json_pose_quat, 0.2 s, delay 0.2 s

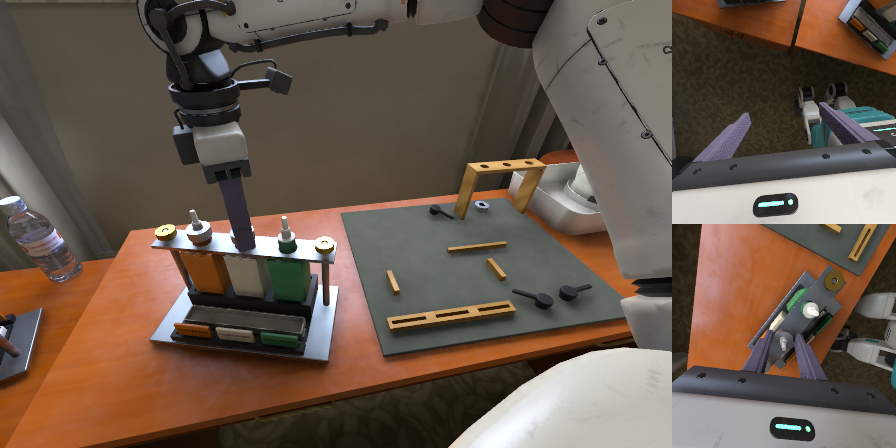R 497 -121 161, 0 -1 -100, -98 17 0, 41. L 280 301 366, 0 0 -100, 0 -100 0, 128. Base. Head -34 37. Camera 142 -48 431, 66 -44 -61, -56 -83 0
{"right": {"position": [0.497, -0.121, 0.161], "rotation": [0.002, 0.643, -0.766, 0.004], "gripper": 0.041}, "left": {"position": [0.280, 0.301, 0.366], "rotation": [0.001, 1.000, 0.001, 0.001], "gripper": 0.128}, "base": [0.000, 0.000, 0.000], "head": [-0.593, 0.652]}

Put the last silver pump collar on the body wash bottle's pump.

{"right": {"position": [0.497, -0.121, 0.185]}, "head": [-0.592, 0.652]}
